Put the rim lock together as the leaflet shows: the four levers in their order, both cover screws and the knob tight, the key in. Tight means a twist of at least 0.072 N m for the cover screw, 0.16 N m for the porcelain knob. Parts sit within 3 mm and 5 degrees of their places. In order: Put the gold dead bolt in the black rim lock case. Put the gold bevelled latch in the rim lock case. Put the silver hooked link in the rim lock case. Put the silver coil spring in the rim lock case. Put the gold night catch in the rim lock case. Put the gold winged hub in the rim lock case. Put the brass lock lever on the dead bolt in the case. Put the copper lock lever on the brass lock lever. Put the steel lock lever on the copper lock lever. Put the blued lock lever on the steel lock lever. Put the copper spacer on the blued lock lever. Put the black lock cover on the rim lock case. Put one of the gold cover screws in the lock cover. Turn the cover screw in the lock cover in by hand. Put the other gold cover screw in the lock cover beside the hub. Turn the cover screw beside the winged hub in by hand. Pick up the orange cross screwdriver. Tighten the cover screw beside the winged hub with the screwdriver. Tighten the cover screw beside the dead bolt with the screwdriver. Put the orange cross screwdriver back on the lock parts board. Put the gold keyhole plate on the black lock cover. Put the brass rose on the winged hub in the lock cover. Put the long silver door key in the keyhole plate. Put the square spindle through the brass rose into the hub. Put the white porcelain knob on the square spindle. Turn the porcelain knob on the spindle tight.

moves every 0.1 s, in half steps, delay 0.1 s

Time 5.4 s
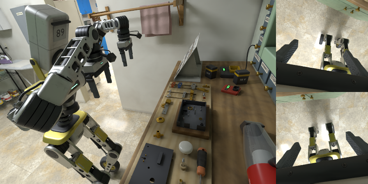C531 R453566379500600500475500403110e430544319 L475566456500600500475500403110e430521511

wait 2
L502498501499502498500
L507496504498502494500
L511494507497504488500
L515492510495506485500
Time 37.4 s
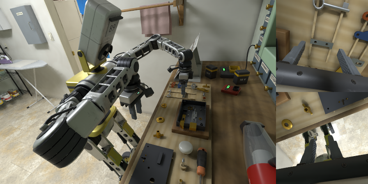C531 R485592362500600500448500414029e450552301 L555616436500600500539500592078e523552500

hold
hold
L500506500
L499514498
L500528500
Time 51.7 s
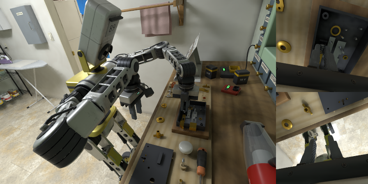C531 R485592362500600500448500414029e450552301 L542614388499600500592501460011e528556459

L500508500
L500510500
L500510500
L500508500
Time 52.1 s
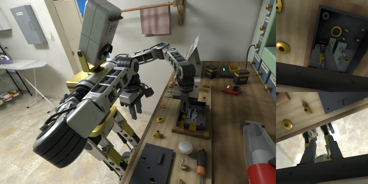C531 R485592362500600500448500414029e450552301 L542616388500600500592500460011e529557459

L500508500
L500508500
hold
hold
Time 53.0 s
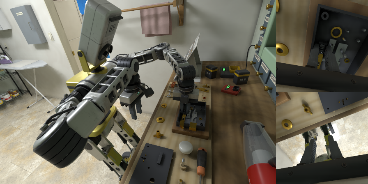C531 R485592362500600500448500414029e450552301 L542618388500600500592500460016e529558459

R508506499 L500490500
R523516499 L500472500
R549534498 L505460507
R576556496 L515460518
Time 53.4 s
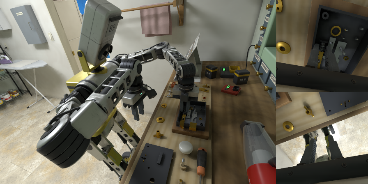C531 R489595362500600500448500414029e451553301 L542614388500600500591500460016e529556459

R580570497 L532472539
R568574497e538530515 L553488565
R543562500e523518510 L568498585500502500506
R520542501e510514503 L573502594500504500500
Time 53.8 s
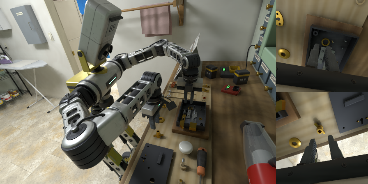C531 R504609361499600500448500414029e460559304 L551609399500600500591500459016e529554466

R504522500 L576500595
L576500595502502499500
L576500595502502499500
R500500500 L576500595499502498500
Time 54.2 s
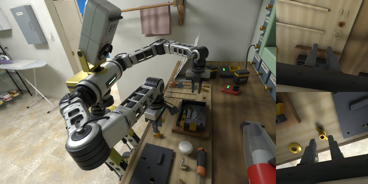C531 R505614361500600500448500414029e461561304 L568609420500600500590500457022e530556479

L576500595500502500500
L576500595500504500500
L575506593
L572516592
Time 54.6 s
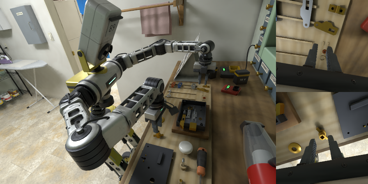C531 R505614361500600500448500414029e461561304 L585609441500600499590500455022e529559486

L560526577502502499500
L543530554
L524524529
L511510511
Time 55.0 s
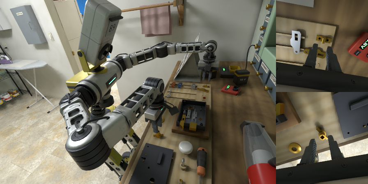C531 R505614361500600500448500414029e461561304 L596615456500600500589500455022e530563484

hold
hold
hold
hold
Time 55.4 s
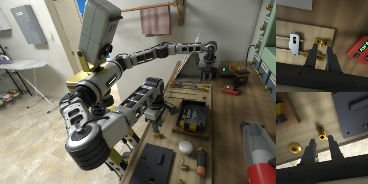C531 R505614361500600500448500414029e461561304 L597615456500600500589500455022e530564484

L502508499
L502516499
L501528497
L499534498
L500530500
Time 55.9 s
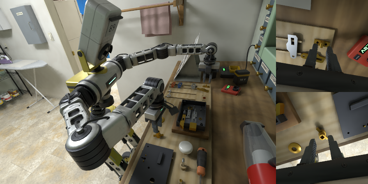C531 R505614361500600500448500414029e461561304 L597618456500600500589500455022e531565483

L500520500
hold
hold
L500500500
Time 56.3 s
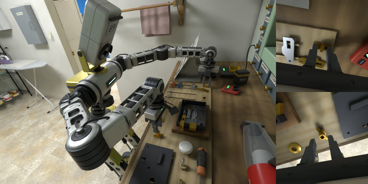C531 R505614361500600500448500414029e461561304 L597623456500600500589500455022e531568484

L500500500500500500478
hold
hold
hold
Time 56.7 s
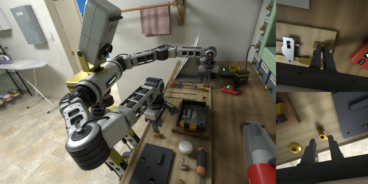C531 R505614361500600500448500414029e461561304 L597623456500600500589500455007e531568484

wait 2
L498482494500504500500
L492460484500512500500
L478434455500530500500
L463422428500548500500e495454487
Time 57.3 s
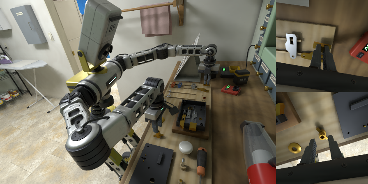C531 R505614361500600500448500414029e461561304 L596617453500600500586500449007e531566484

L453440407500562500500
L447468398501570502500
L445488393501574502500
L445496393500574500500
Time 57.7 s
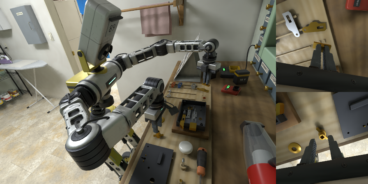C531 R505614361500600500448500414029e461561304 L585607433500600501552500414007e530558479

L445500393498572501500
L446502394498572501500
L446500394500572500500
L447500398500568500500
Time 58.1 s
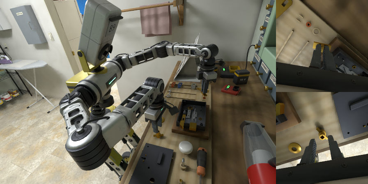C531 R505614361500600500448500414029e461561304 L573606409500600500498500400007e530558469

L456506416500556500500
L470514441500540500500
L486522469498522501500
L494524490
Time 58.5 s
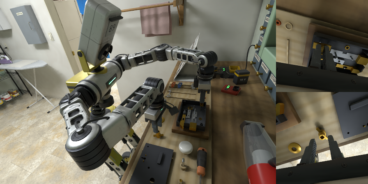C531 R505614361500600500448500414029e461561304 L565608393500600500461501408007e529559456

L500516500
hold
L500500500
hold
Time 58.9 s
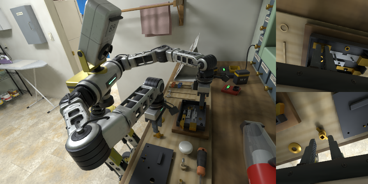C531 R505614361500600500448500414029e461561304 L564611392500600500460500408007e529561455

hold
R500504500 L500502500
R502510499 L500506500
R501512497 L500508500
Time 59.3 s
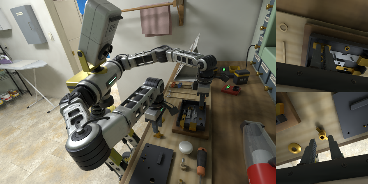C531 R505614361500600500448500414029e461561304 L564612392500600500460500408007e529561455

R502512499 L500506500
R500510500 L500504500
R500510500
R500512500 L500502500
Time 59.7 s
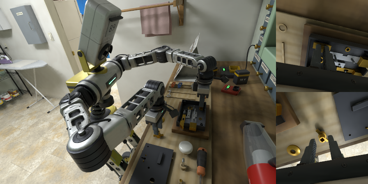C531 R506617361500600500448500414029e461563304 L564613392500600500460500408007e529561455

R500512500 L500504500
R500512500 L500504500
R500510500 L500504500
R500510500 L500504500
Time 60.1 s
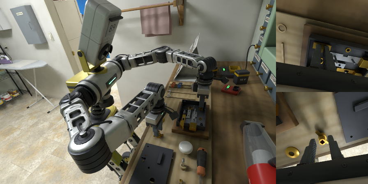C531 R506619361500600500448500414029e461564304 L564613392500600500460500408007e529562455

R500512500 L500506500
R500512500500500500470 L500508500
L500510500
L500508500
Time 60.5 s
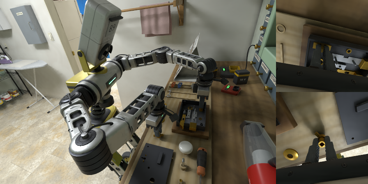C531 R506622361500600500448500414015e462565304 L564615392500600500460500408007e529562455

L500504500
hold
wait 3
L500502500500500500514
L500502500500500500506
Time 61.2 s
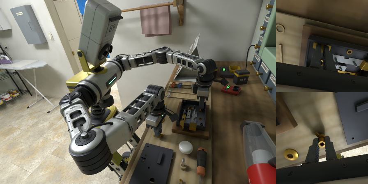C531 R506622361500600500448500414015e462565304 L564616392500600500461500408007e529563456

hold
hold
L500494500
L500478500
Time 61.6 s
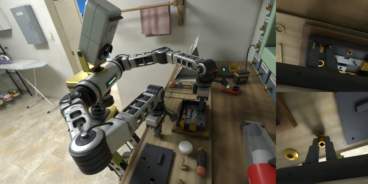C531 R506622361500600500448500414015e462565304 L564616392500600500461500408013e529563456

L501464504500492500500
L508468516500474500500
R501496502 L517480532501450497500e501480523
R506478504 L523490549501426497500
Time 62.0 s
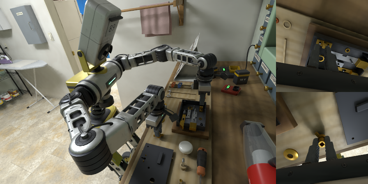C531 R506622361500600500448500414015e462565304 L565610395500600500474500404013e529560456

R520452514500504500500 L527496558499410496531
R547430538500512500500 L529500564500402496500
R574424557500518500500 L529500564501400497500
R589448568500522500500 L529502564501400497500
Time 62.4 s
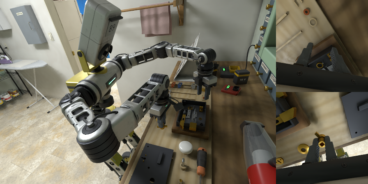C531 R513610367500600500443500418015e467561308 L571609407503600501541500409044e530558466

R596476574500524500500e577476592 L528500566503400497500
R598492575499524498500 L527500564504400499500
R598500575499524498500 L527500564504402499500
R597510574499524498500 L527500563504402499500
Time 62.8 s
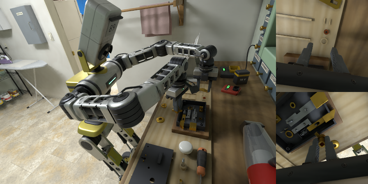C531 R534605383499600500429499429015e483555327 L578609421502600505592500462044e530557473

R589520568501520497500 L527498564504400499500
R565528550501514497500 L527500563504400500500e496496512
R541528529499510498500 L526506561503402501500
R520516512 L525522559503404501500
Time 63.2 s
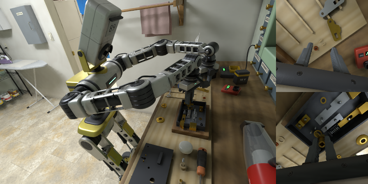C531 R550609395499600500421499439015e493558350 L584609435497600508594500535044e530557477

R505506502 L522538556503412503500
L516538541503436501500
L509528524502460499500
R500500500 L504514511502482499500
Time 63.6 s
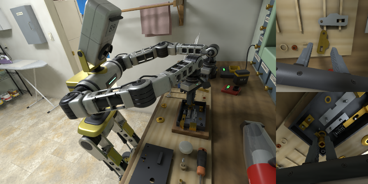C531 R552610396500600500420500440015e494560353 L588616446491599506560500580044e530561479

hold
hold
hold
R500504500
R501508497502496499500
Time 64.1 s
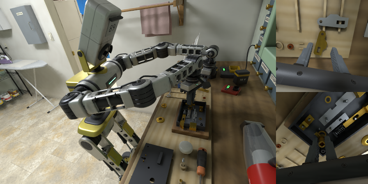C531 R552610396500600500420500440015e494560353 L588617447491599506556500583044e531562479

hold
hold
hold
hold
R500500500 L500504500
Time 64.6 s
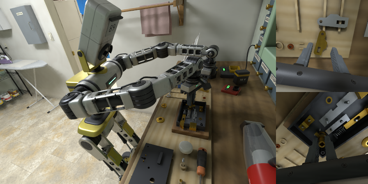C531 R552611396500600501421500439015e494560352 L588617447491599506556500583044e531562479

R498502501 L500508500
L500512500
R500502500 L500512500
L500512500
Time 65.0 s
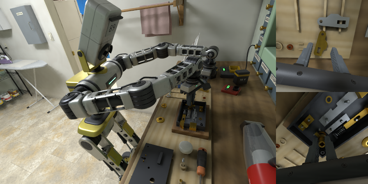C531 R552612396500600501421500439015e494560352 L588619446491599506556500583044e531562479

R500502500 L500510500
L500510500
R500502500 L500512500
L500512500
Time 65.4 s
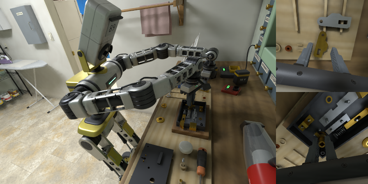C531 R552612396500600501421500439015e494561352 L588621446491599506556500583044e531563479

R500502500 L500512500
R500502500 L500512500
R500504500 L500512500
R500504500 L500510500
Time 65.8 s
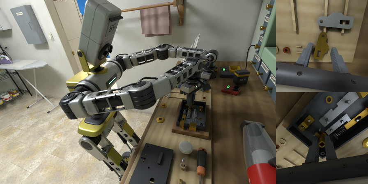C531 R552612396500600501421500439015e494561352 L588624446491599506556500583044e531565479

hold
L500502500
L500500500500500500460
L500500500500500500460
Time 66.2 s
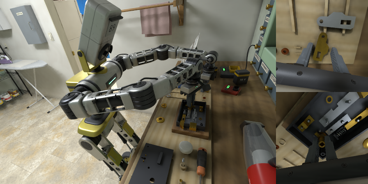C531 R552613396500600501421500439015e494561352 L588625446491599506556500583044e531565479

R500502500 L500500500500500500470
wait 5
R498502501
hold
R499504498
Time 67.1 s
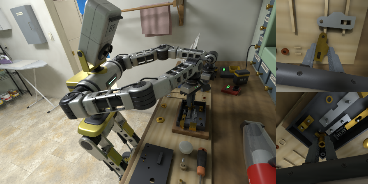C531 R552613396500600501421501439015e494561352 L588625446491599506556500583029e531565479

R500504500
hold
R500506500
R500510500
hold
R500500500
hold
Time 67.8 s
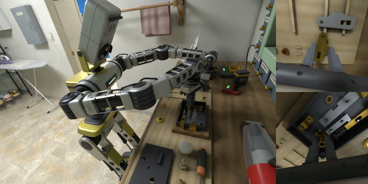C531 R552613396500600501421501439015e494561352 L588625446491599506556500583029e531565479

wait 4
R500498500
R499496498
hold
hold
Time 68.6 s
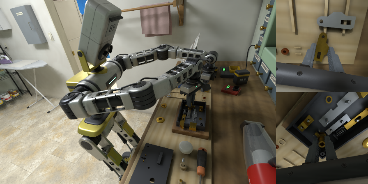C531 R552613396500600501421500439015e494561352 L588625446491599506556500583029e531565479

R500498500
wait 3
R502502499
hold
hold
R501502502
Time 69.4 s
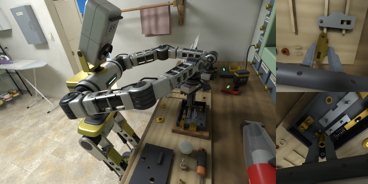C531 R552613396500600501421500439015e494561352 L588625446491599506556500583029e531565479

hold
R498500501
hold
hold
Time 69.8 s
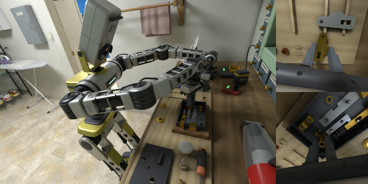C531 R552613396500600501421500439015e494561352 L588625446491599506556500583029e531565479

R499500498
hold
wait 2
R501502502
R501504502
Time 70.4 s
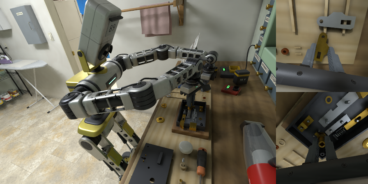C531 R552613396500600501421500439015e494561352 L588625446491599506556500583029e531565479

R500508500
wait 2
R500506500
R500502500500502500500
R500498500
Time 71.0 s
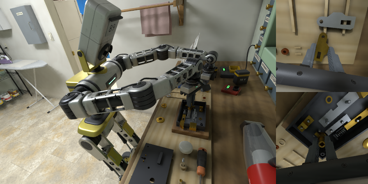C531 R552613396500600501421501439015e494561352 L588625446491599506556500583029e531565479

R500496500
hold
hold
R500498500
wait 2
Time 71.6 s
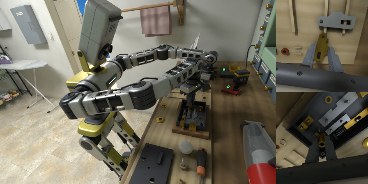C531 R552612396500600501420501440015e494561352 L588625446491599506556500583029e531565479

R500500500
R500502500
R502502499
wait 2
R499500503
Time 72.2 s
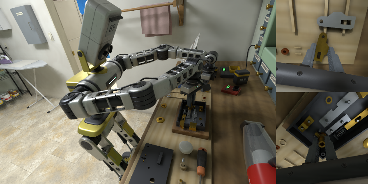C531 R552613396500600501420501440015e494561352 L588625446491599506556500583029e531565479

hold
R498500501
R497500499
R499500498
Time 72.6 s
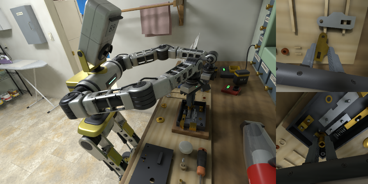C531 R552613396500600501420501439015e494561352 L588625446491599506556500583029e531565479

R501500497
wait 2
R500502500
R501504502
R501508502
